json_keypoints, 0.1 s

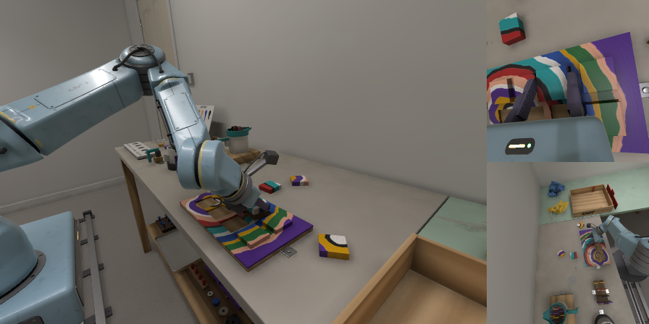R 544 -155 46, 71 6 -70, -1 -100 -9, 49. Camera 252 -495 302, 56 77 -32, 79 -60 -6
{"arm": {"points": [458.7, -161.5, 130.5, 544.3, -120.3, 49.6, 543.5, -189.0, 43.1]}}

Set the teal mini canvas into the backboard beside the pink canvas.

{"arm": {"points": [458.0, -162.3, 120.0, 544.1, -123.5, 39.5, 543.4, -186.2, 33.2]}}
